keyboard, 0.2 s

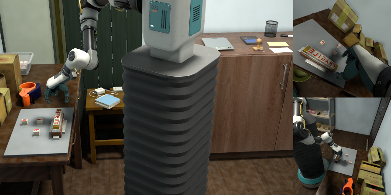R -382 841 1588, -1 100 8, -99 0 -11, 41, tips 15 8 124, 15 85 125, 6 43 74, -10 40 66, -21 39 59. Base. Camera 1712, 1 46 89, 100 -1 0

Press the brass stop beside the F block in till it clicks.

> r30 s14 i5 j1
